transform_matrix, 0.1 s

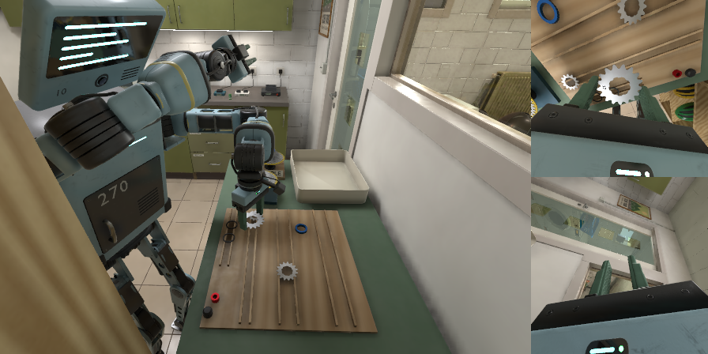R 322 356 578, 3 100 2, -54 0 84, 29. L 455 99 172, 1 1 -100, -18 -98 -1, 70. Base. Camera 715 -392 688, -34 76 -55, 91 41 1
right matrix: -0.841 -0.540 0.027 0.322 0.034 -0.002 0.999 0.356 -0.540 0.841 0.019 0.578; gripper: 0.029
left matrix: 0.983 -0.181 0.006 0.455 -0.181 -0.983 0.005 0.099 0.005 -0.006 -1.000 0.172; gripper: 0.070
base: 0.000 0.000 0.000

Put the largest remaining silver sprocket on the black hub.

right matrix: -0.841 -0.541 0.027 0.322 0.034 -0.001 0.999 0.356 -0.540 0.841 0.019 0.579
left matrix: 0.992 0.123 -0.003 0.435 0.123 -0.992 0.003 0.154 -0.003 -0.003 -1.000 0.185; gripper: 0.062
